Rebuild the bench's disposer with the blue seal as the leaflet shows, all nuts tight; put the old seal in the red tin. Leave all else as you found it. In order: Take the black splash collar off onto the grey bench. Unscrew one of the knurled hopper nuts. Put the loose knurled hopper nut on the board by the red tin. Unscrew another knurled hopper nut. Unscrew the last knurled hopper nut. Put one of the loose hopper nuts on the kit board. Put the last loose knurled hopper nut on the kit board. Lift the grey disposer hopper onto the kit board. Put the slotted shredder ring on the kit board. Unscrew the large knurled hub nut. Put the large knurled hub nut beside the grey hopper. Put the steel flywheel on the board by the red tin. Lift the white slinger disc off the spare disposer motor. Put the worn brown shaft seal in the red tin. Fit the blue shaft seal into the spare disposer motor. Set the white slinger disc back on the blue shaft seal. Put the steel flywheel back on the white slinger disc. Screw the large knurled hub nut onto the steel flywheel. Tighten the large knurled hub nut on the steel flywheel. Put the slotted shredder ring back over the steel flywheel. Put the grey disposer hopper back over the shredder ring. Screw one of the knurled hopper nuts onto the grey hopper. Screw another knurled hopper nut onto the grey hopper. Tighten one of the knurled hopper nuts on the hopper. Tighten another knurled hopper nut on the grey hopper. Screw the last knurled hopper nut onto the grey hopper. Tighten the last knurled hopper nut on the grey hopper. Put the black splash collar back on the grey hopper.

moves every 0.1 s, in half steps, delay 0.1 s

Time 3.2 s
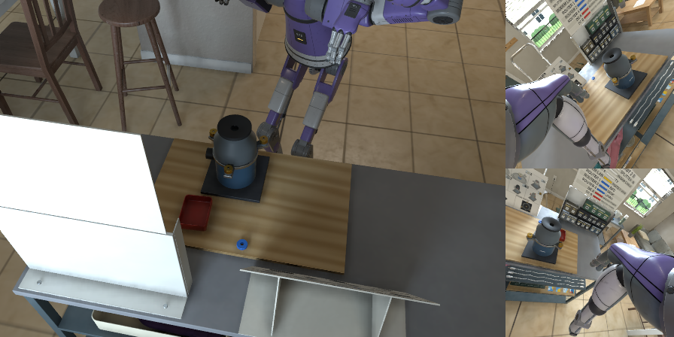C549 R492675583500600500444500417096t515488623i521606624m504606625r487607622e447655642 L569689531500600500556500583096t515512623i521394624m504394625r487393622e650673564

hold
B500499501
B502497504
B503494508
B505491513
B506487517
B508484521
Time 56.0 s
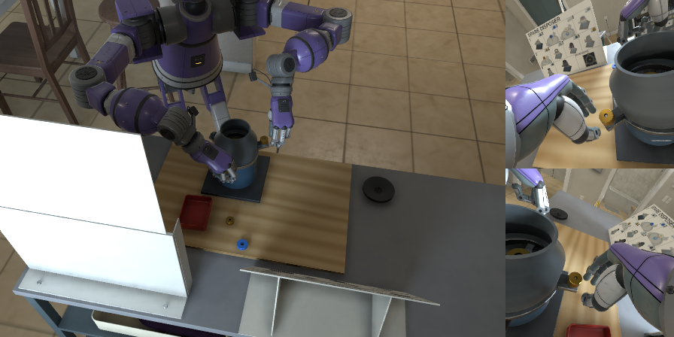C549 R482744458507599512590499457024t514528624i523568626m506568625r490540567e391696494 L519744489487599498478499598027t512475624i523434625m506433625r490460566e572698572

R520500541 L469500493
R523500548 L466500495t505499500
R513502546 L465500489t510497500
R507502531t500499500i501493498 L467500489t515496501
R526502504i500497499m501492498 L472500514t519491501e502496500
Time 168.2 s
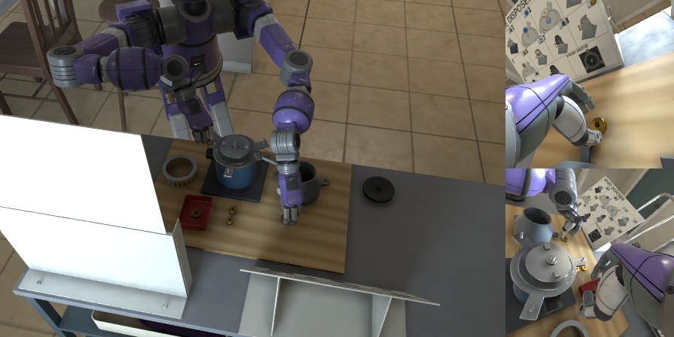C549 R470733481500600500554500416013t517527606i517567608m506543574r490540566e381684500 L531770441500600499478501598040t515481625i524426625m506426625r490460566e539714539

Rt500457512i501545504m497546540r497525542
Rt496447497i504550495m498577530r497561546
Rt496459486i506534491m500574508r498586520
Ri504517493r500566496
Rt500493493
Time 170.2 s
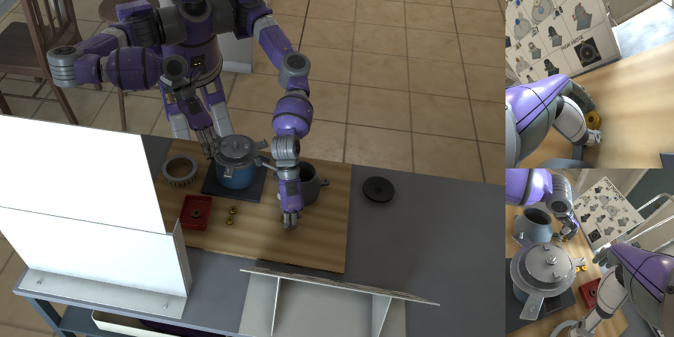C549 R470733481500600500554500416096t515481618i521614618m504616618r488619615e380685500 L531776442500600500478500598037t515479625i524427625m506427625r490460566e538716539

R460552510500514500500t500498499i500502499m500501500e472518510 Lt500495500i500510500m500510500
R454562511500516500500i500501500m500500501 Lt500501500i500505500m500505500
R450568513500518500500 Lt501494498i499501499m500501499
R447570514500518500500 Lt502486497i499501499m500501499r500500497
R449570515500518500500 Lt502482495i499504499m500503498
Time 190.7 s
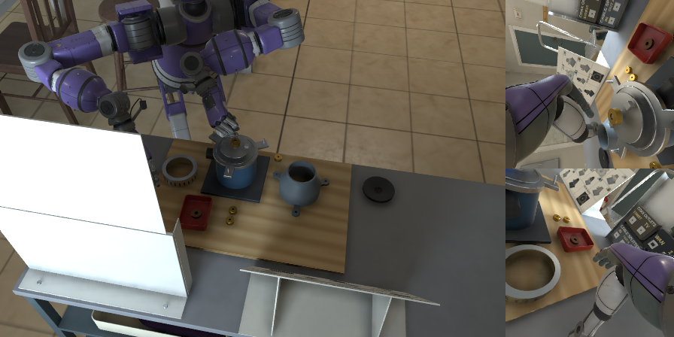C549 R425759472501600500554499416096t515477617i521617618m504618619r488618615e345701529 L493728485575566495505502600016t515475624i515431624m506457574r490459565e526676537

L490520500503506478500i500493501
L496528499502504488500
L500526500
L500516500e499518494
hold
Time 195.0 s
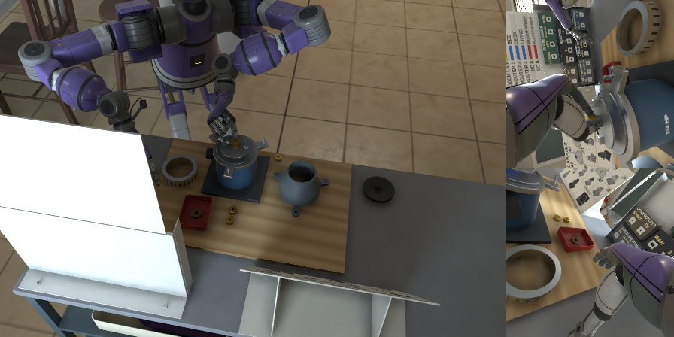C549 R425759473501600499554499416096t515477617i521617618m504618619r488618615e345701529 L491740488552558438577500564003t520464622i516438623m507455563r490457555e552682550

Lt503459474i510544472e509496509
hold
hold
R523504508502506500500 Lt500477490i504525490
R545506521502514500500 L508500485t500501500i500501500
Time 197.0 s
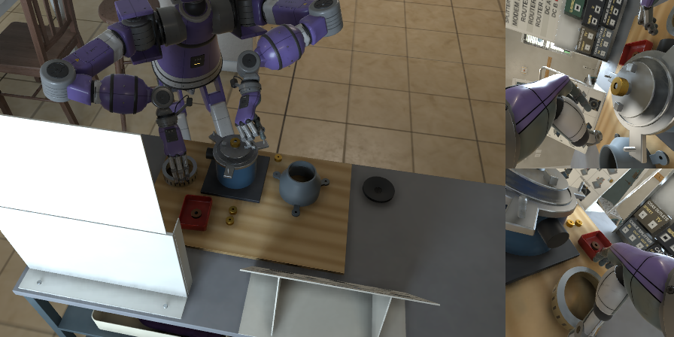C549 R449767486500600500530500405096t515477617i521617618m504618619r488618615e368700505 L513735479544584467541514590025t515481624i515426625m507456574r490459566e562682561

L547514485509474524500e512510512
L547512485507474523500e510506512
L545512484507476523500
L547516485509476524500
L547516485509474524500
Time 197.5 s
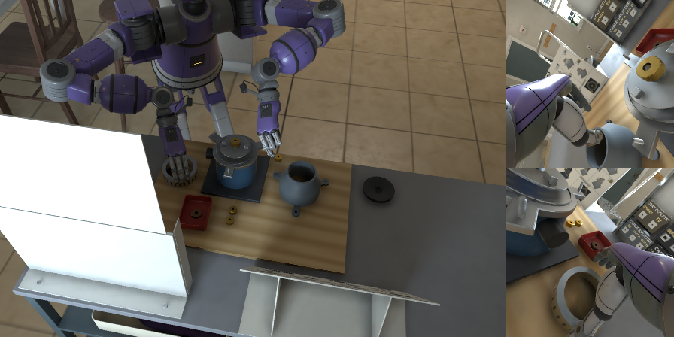C549 R449767486500600500530500405096t515477617i521617618m504618619r488618615e368700505 L524739476531593482518513597025t515481624i515426625m507456574r490459566e565685563

L547512485507474523500
L547512485507476523500
L547514485509476524500
L547516485509474524500
L547516485507474521500
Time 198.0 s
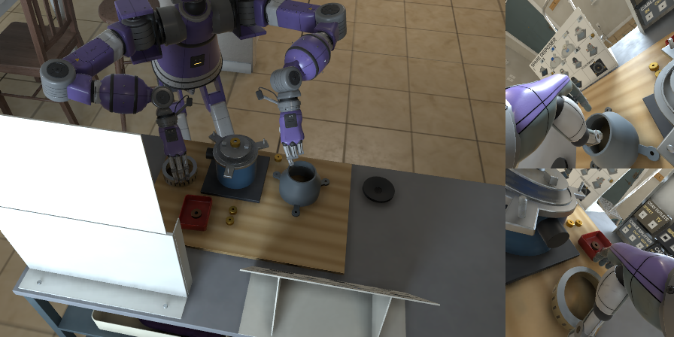C549 R449767486500600500530500405096t515477617i521617618m504618619r488618615e368700505 L537744472510599496489505599025t515481624i515426625m507456574r490459566e566689565

L544516486507476521500
L534526491506482517500
L519534495503490509500e500512498
L509532497e499508496
L502520498500498500500
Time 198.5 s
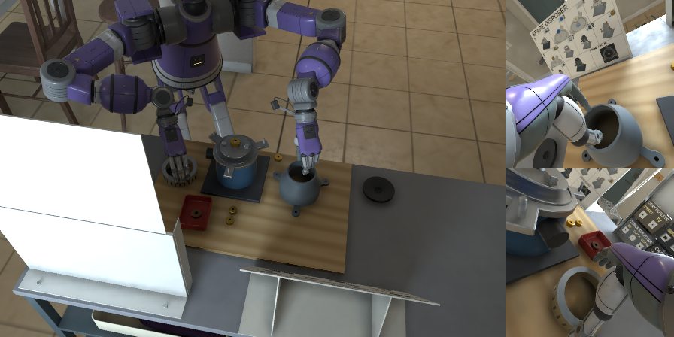C549 R449767486500600500530500405096t515477617i521617618m504618619r488618615e368700505 L543751470500600500477500597025t515481624i515426625m507456574r490459566e567693564

L500510500
hold
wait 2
Lt500503501i500495501m499500504
Lt499513501i503485502m498496522
Lt500523501i503478501m498477542
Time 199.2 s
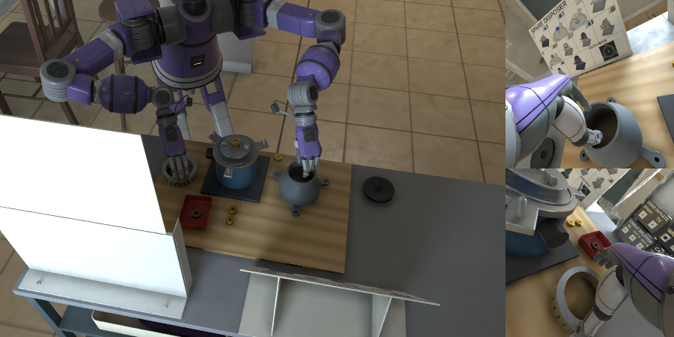C549 R449767486500600500530500405096t515477617i521617618m504618619r488618615e368700505 L543752470500600500477500597028t515483625i515422626m506457577r490459566e567694564

Lt500526498i506476498m501446543
Lt500519497i503485497m501448527
Li505492498m501461507
Lt500504499m501483500
hold
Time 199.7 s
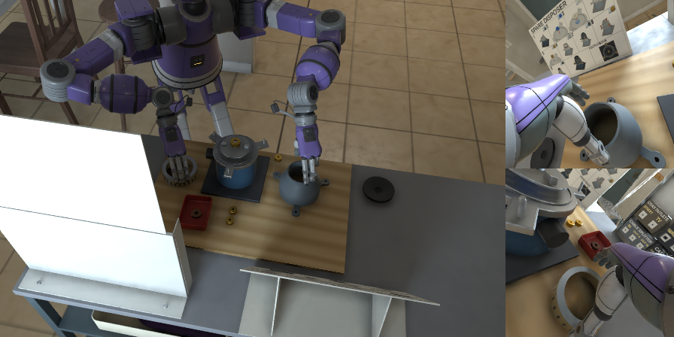C549 R449767486500600500530500405096t515477617i521617618m504618619r488618615e368700505 L543752470500600500477500597096t515512623i523394624m506396625r490459566e567694564

R500502500 Lt500499500i500501500m500499500
R500510500 L500498500
R500518502502500498500 Li500501500
R500524502
R498526500
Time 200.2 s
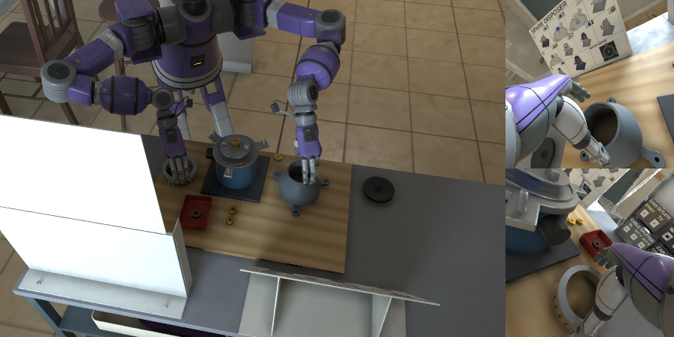C549 R449770487500600501531500405096t515477617i521617618m504618619r488618615e368702505 L543751470500600500477500597096t515511623i524396624m506395625r490459566e567694564

R498524500
R500520498
R502518500
R500512500
R500506500
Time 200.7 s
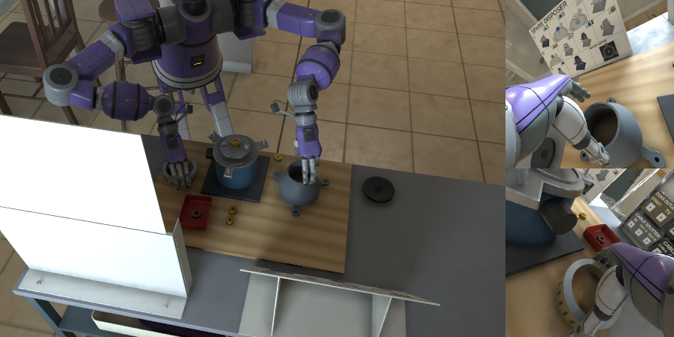C549 R449776487500600501530501405096t515477617i521617618m504618619r488618615e369704505 L543751470500600500477500597096t515511623i524396624m506395625r490459566e567694564

hold
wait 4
Ri500498501m500498501r500498501
Rt500504503i500494504m500494504r500494504
hold
Ri500494503m500494503r500494503
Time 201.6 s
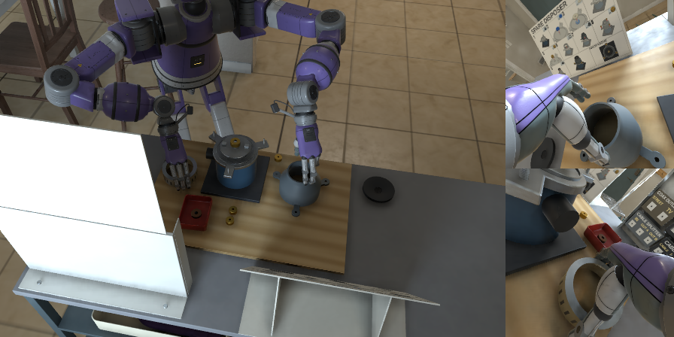C549 R449776486500600501530500405096t515478618i521613620m504614621r488615618e369704505 L543751470500600500477500597096t515511623i524396624m506395625r490459566e567694564

Rt500498499i500498501m500494503r500493503
Rm500494502
Rm500495502r500496502
Rm500495501r500496501
Rt500508503i500494502m500499500
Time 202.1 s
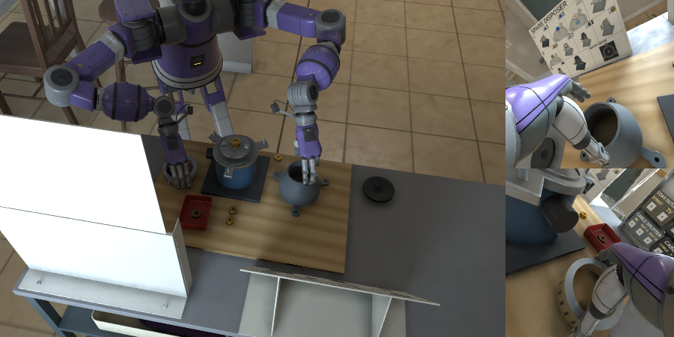C549 R449776486501600500530500405096t515477618i521612621m504606625r488605622e369704505 L543751470500600500477500597096t515511623i524396624m506395625r490459566e567694564

Rt500517505i500490503m500497500
Rt500524506i500486504m500494501
Ri499486504m500491501r500496501
Rt499516503m500490501r500494501
Ri499486504
Rm501490501
R498498498
R498492498
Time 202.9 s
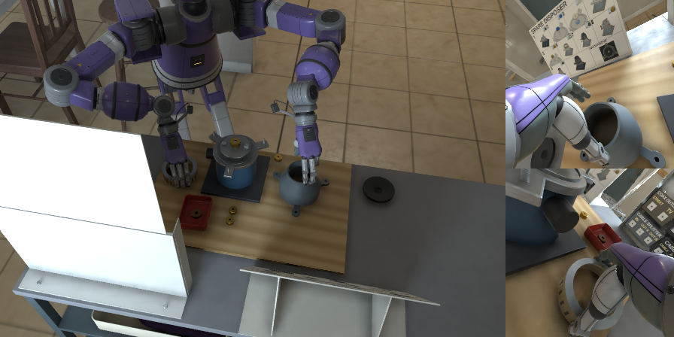C549 R449776487500600501531501405096t516486621i521608622m504607625r487604622e368704505 L543751470500600500477500597096t515511623i524396624m506395625r490459566e567694564

R502466498
R504434499t497515503e495466503
R506412499
R506404499
R506402501
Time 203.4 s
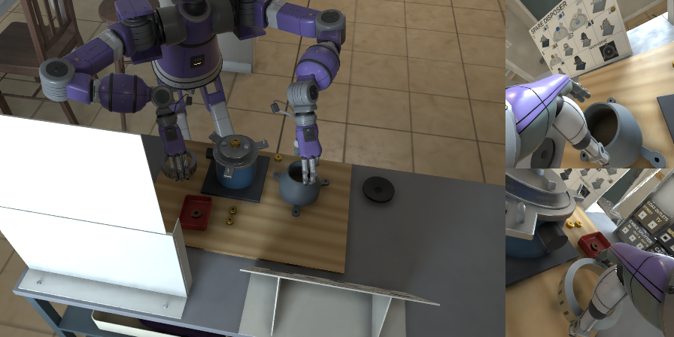C549 R450761486501600501530500405096t515486621i522608622m504606625r487604622e367696506 L543751470500600500477500597096t515511623i524396624m506395625r490459566e567694564

R508400499500498502500e501452504 Le500498500
R522404499500496502500e515448496
R536410499502494500500e530448490
R553420498502490500500t497514503r501494501e545454482
R567432496502488500500e560458477
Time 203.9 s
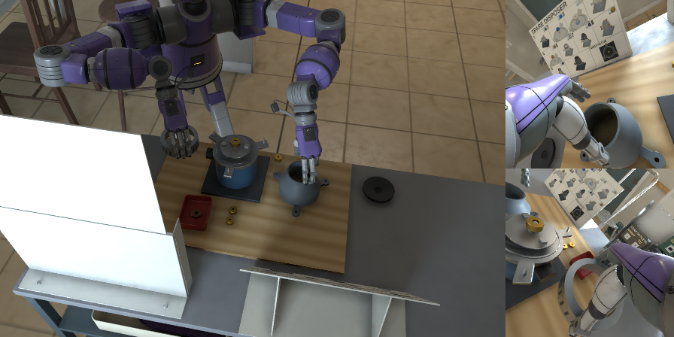C549 R456736486500600501534501406096t515486621i522608622m504606625r487604622e372684505 L543751470500600500477500597096t515511623i524396624m506395625r490459566e567693564

R580446496504488501500
R589458497504486501500
R593476498502484500500
R595488498502484500500e586484478
R591500497502486500500e582492482
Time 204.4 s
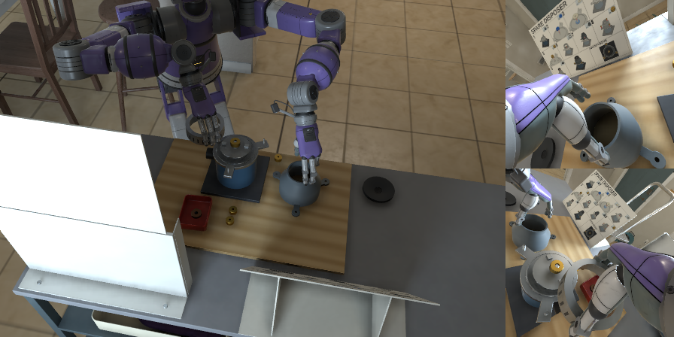C549 R478725486499600504546504411096t515485621i522608622m504606625r488604622e394676498 L543751470500600500477500597096t515511623i524396624m506395625r490459566e567693564

R581514498502486500500e571500486
R555530498502490500500e546512489
R529542498e526522490
R510542500t497513502i498488503m501489501e507518493
R502534500
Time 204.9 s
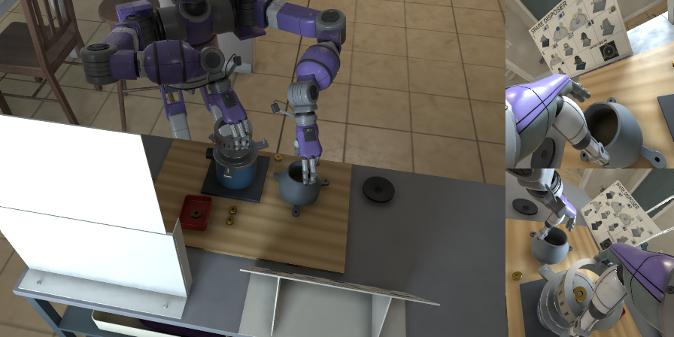C549 R494731485497600506553507416096t515486621i522608622m504606625r488604622e406679495 L543751470500600500477500597096t515511623i524396624m506395625r490459566e567693564

R500520500
Rr501493502
hold
hold
hold
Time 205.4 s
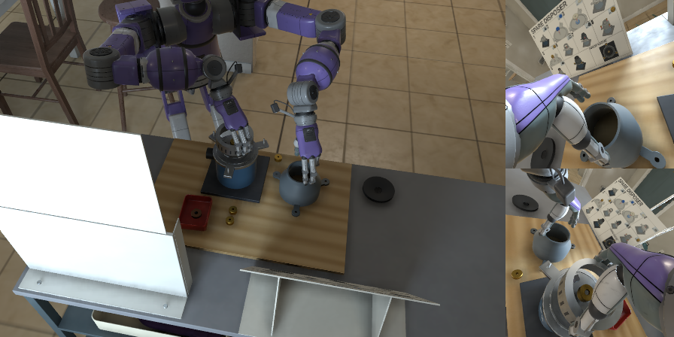C549 R494735485498600506553506416096t515486621i521607622m504606625r488604622e407680494 L543751470500600500477500597096t515511623i524396624m506395625r490459566e567693564

R500500500500498500500r501495501
hold
R500500500
R502506500502500502500
R502512500505500505500
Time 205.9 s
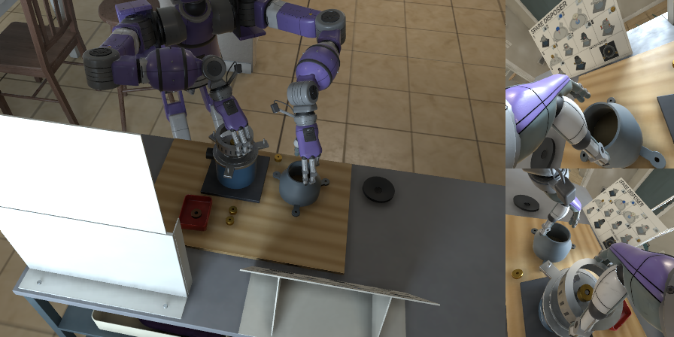C549 R494736485497600506554507416096t515486621i521607622m504606625r488604622e407681494 L543751470500600500477500597096t515511623i524396624m506395625r490459566e567693564

R504516501505500505500
R504516501505500505500
R502518500
R500522502
R498520502
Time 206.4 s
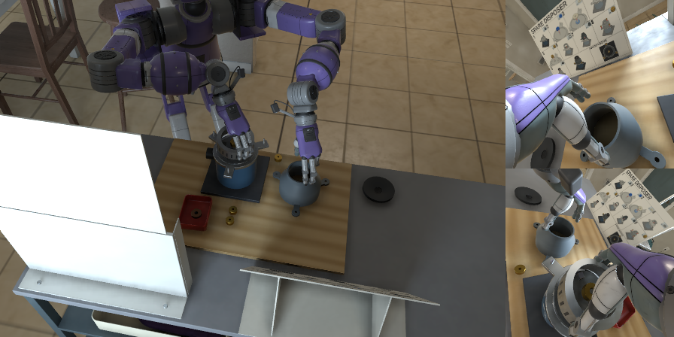C549 R495740485494599510554512416096t515486621i521607622m504606625r488604622e409683493 L543751470500600500477500597096t515511623i524396624m506395625r490459566e567693564

R500514500
R503506494
R505504493498500500500
R501504496494500497500
R498504502491500495500
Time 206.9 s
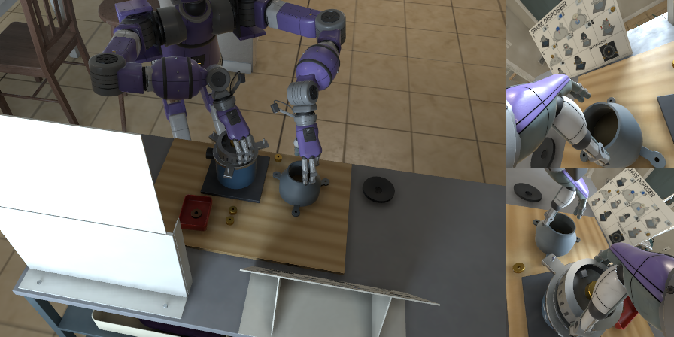C549 R495744485495600508554510416096t515486621i521606622m504606625r488603622e409685493 L543751470500600500477500597096t515511623i524396624m506395625r490459566e567693564

R497506504489500492500
R497508504489500492500e492500501
hold
R500502502
hold
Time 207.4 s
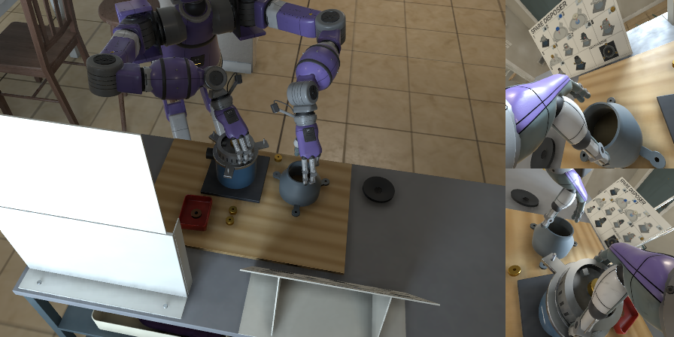C549 R495745485499600501554501416096t515486621i521607622m504606625r488603622e407685493 L543751470500600500477500597096t515511623i524396624m506395625r490459566e567693564

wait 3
Ri500489504m501489502r501494501
Rt498511502i500491503m501490502r501495501
Rt499504501i500495502m500496501r500498501 L500508500
R500500500t500499500i499499500m500500499r500501500 L500516500
Rt500499499i499500499m500501499r500501500 L500522500
Rt500498499i499500499m500501499r500502500 L500524500
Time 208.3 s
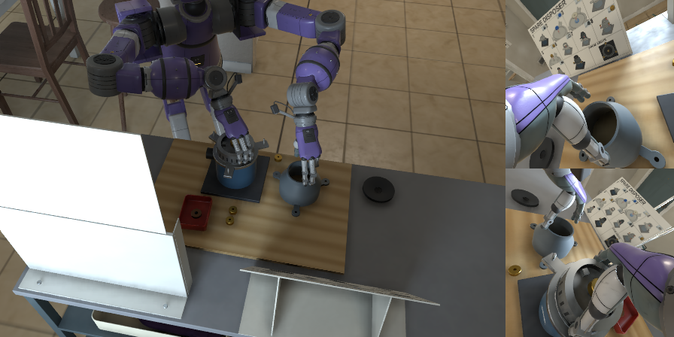C549 R495745485499600501554501416096t515484620i521609622m504607625r488605622e407685493 L543753470500600500477500597096t515511623i524396624m506395625r490459566e567695563

R500494500t500498499i500501499m500502499r500502499 L500520500
R500486500t501496498i500503498m500504498r500504498 L498512500
R500480500t499497498i500503498 L498508500
R500476500t500498499i500503499m500507496r500508495 L500504500
R500472500r500507496
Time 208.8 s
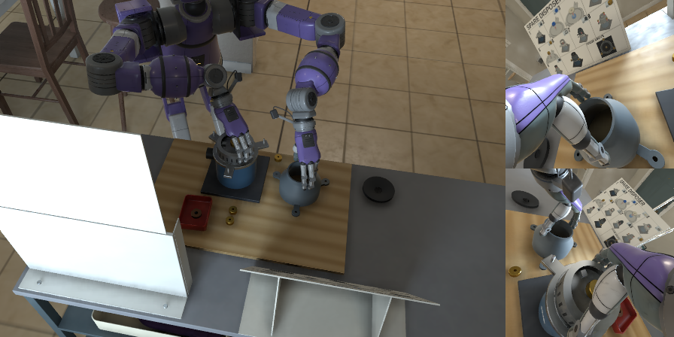C549 R495742485499600501554502416096t515480618i521612619m504611623r488609620e407683494 L543757470500600500477500597096t515511623i524396624m506395625r490459566e567697563

R500470500t500499500i500502500r500506497
R500468500i500502499
R500464500t500499500r500501499
R500474500
hold
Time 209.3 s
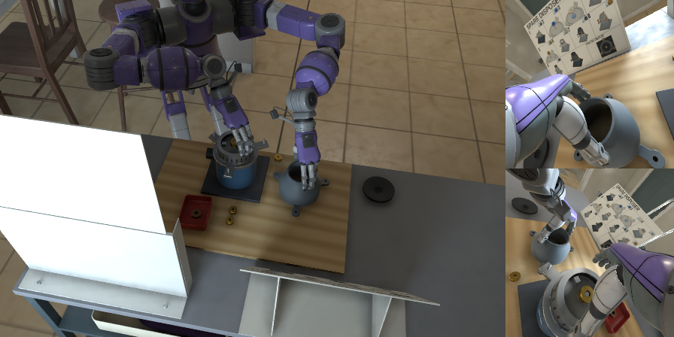C549 R495733485499600501554501416096t515478618i521615618m504616620r487616616e406680494 L543757470500600500477500597096t515511623i524396624m506395625r490459566e567697563

hold
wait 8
Rt500502501i501498502m501498501r500491503
Rt500505503i502494504m502495503r500465502
Rt500508504i503492505m502492504r501430476
Rt500508504i502493504m502492504r502437456
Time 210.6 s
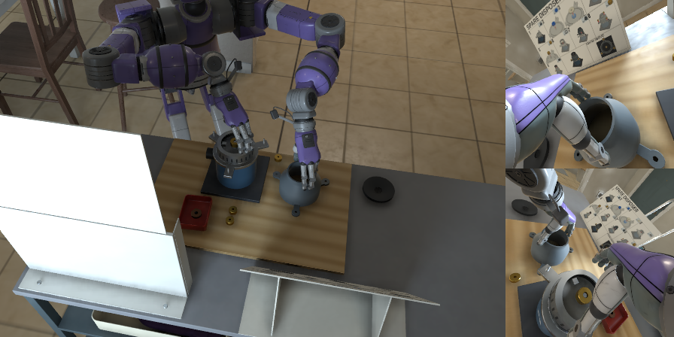C549 R495733485499600501554502416096t515481620i522612621m505613622r488591619e406680494 L543757470500600500477500597096t515511623i524396624m506395625r490459566e567697563

Rm501495503r501465456
Rr501492476
Rr501499492
Rr501500494
Rt500503501i500499500m500499500r500501495 Lt500498501i500501501
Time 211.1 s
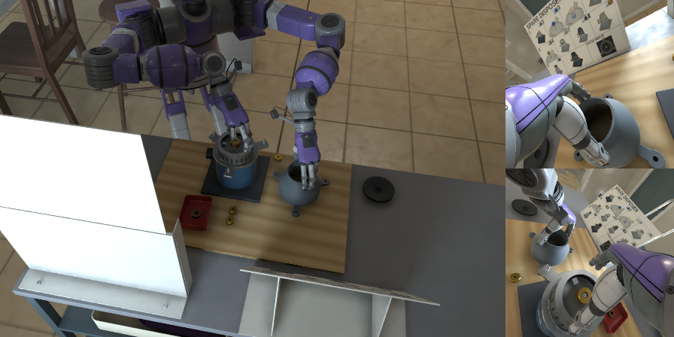C549 R495733485499600501554502416096t515488623i524606624m506607625r490540571e406680494 L543757470500600500477500597096t515511623i524396624m506395625r490459566e567697563

R500498490500494498500t500510501i500494501m500493500e490494502 Lt500489501i500509501m500506500
R497496477500486498500t500515501i500489501m500488500e480502501 Lt500484501i500515501m500512500
R495496463502476498500t500513500i500485501m500488500e470512500 Lm500512500
R495500451505470497500t500511500i500487500m500488500 Lt500503500i500498500m500512500
R494502445507466495500t500512500i500488500m500488500 Lt500491501i499504501m500503500r500500499
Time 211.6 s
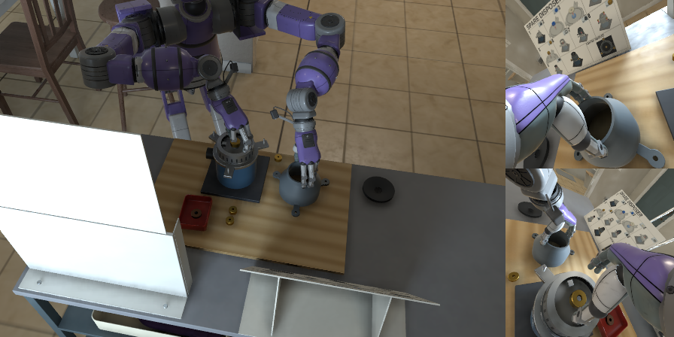C549 R494732479500600503565502424074t515504624i524592626m506594625r490541566e401682494 L543758470500600500477500597083t515502624i524405625m506403625r490459566e567697563

R494504443505466495500t500514500i500489500m500488500 Lt501474501i499511501m500508500r500500497
R493506440505464495500t500513500i500488500m500488500 Lt502457497i499518500m500513499
R493508440503464494500i500489500m500488500 Lt502459497i499519501m500517499r500500497
R495512441503464494500t500503500i500498500m500498500r500500499 L500496500i499520501m500519499r500500497
R494514443505464495500t501515497i499493499m500493498r500500497 L500490500i498521501
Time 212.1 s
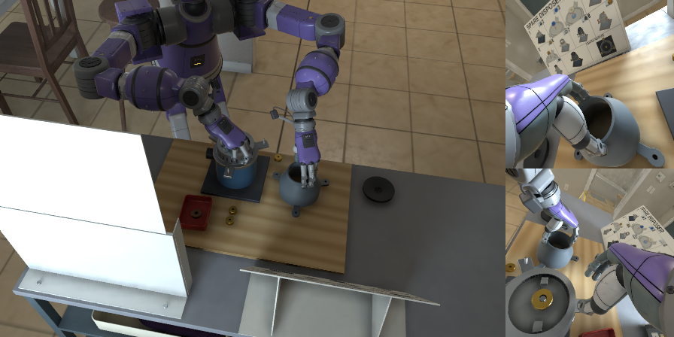C549 R493734464503600508586502449039t515521625i524574625m506575625r490541566e399691493 L543758470500600500477500597081t515500625i524404625m506404625r490459563e567696563

R494524447505466497500t500501500i500498500m500497500r500499500 L500466500r500500497
R495534453503472496500t501509498i500492499m500493499r500500499 L498434500
R497554463502476498500t500494501i501501500m500500501r500500501 L494408501t502461496r500499497e497454506
R498574473500484498500t500495501r500500501 L493402503e495450507
R498590484500490498500 L493396503e493454505
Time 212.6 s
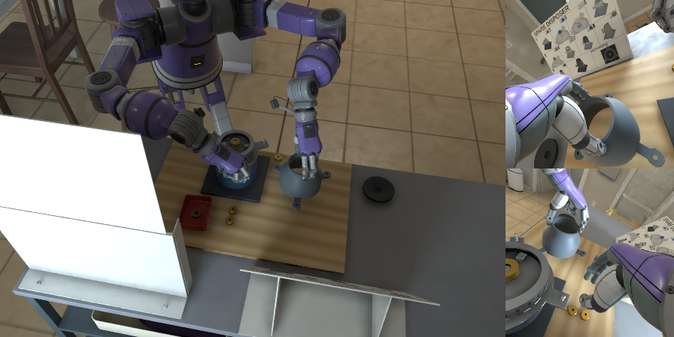C549 R492744452503599513596501474029t515526624i524570625m506571625r490540565e406702491 L542742471500600500477500597081t515500625i524404625m506404625r490459558e566688564

R498596488500492500500e516546500 L496398501t502462496r500499498e494458501
R499590492500494500500e516542502 L487404504e488458500
R501576492498496498500e514538504 L475410506e486458500
R499558496 L452434513e484466496
R498534498500498500500 L426452519e482466495
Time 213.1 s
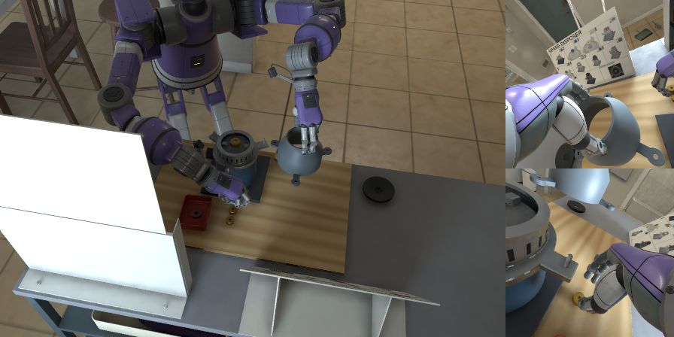C549 R491768449503599514598499480035t515522625i524572625m506572625r490540566e410713492 L536715472500600500477500597081t515500625i524404625m506403625r490458556e563677564

R500516500 L409476527500502500500e481472491
L401484528e478474487
L401488528
L399490529
L403492528
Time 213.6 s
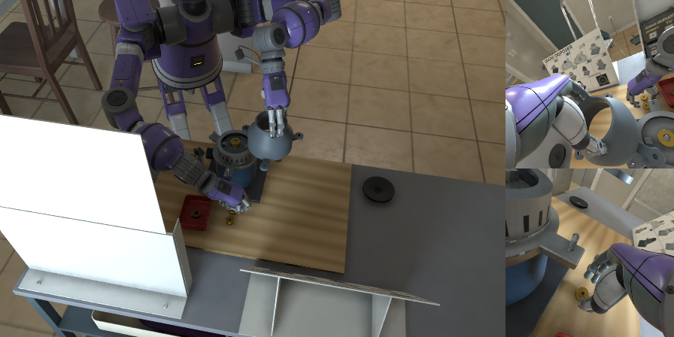C549 R491770449503599514598500480035t515522625i524572625m506572625r490540566e411714492 L511711480500600499478501597081t515500625i524404625m506403625r490458556e556670560

L403490528500502500500e459472476
L422502523e465478479
L449520515
L475528506
L494530501
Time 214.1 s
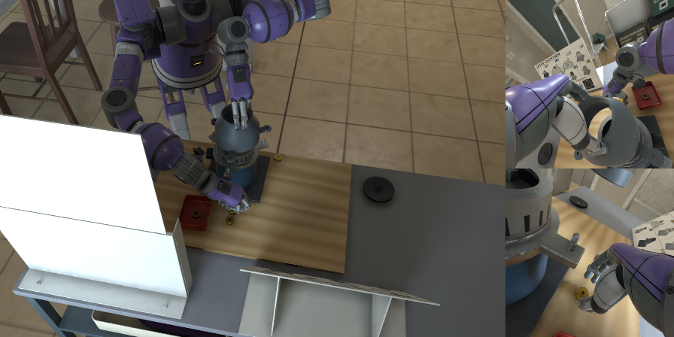C549 R491770449503599514598500480035t515522625i524572625m506572625r490540566e411714492 L493713485501600499478501598081t515500625i524404625m506403625r490458556e549667554

L500520500
L500508502
hold
hold
hold
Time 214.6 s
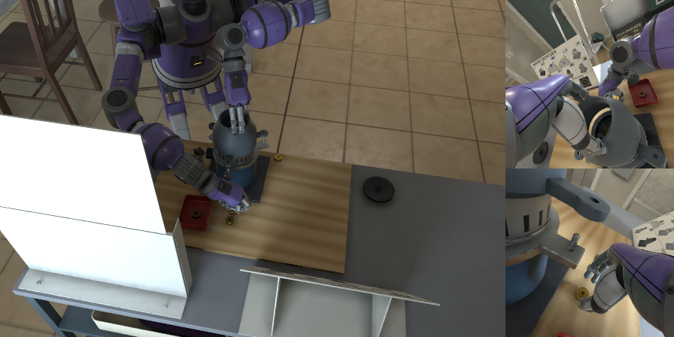C549 R491770449503599514598500480035t515522625i524572625m506572625r490540566e411714492 L493716485500600499478501598081t515500625i524404625m506403625r490458556e549668554

L500504500
L500508500500502498500
L502508500t501462496r500499500
L500506500
L500510500
L500516502
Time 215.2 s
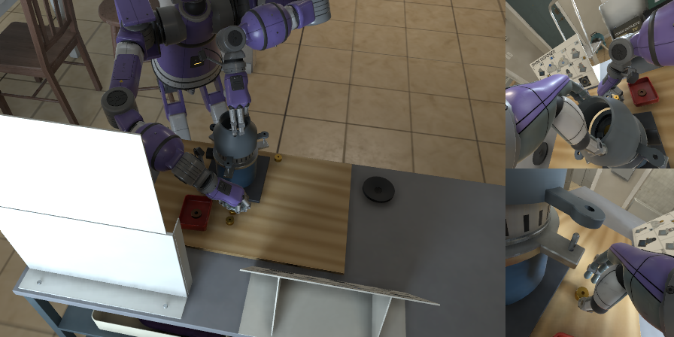C549 R491770449503599514598500480035t515522625i524572625m506572625r490540566e411714492 L493719485501600499479501598081t514500625i524404625m506403625r490457556e550669554

L500516500
L500514500
L500512500
L500510500
hold
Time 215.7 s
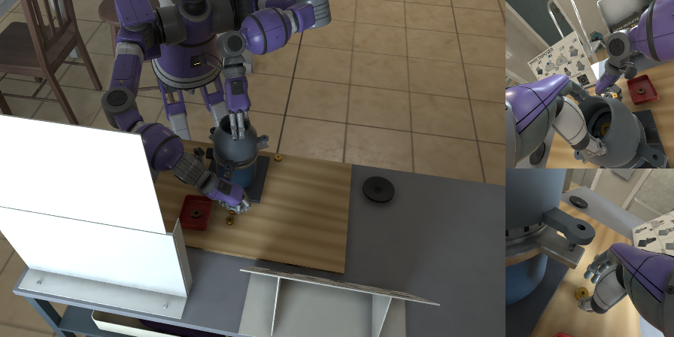C549 R491770449503599514598500480035t515522625i524572625m506572625r490540566e411714492 L493722485501600500479501598081t515500624i524404625m506403625r490457556e550671553

hold
hold
hold
L500510500
L500522500
